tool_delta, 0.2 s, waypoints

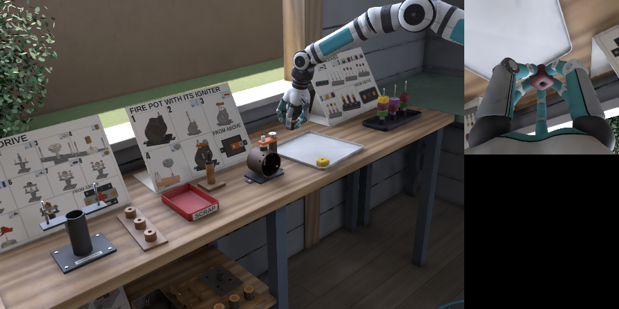R 188 557 1556, -19 97 14, -71 -24 67, 33, tips 0 -25 145, 23 -8 145, 14 19 145, -15 20 145, -22 -7 145. Base. Camera 665, -3 40 92, 100 7 0

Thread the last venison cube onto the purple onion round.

R454492463501499501485t500509496i489504495m493490494r507491495l510503495 B500500500
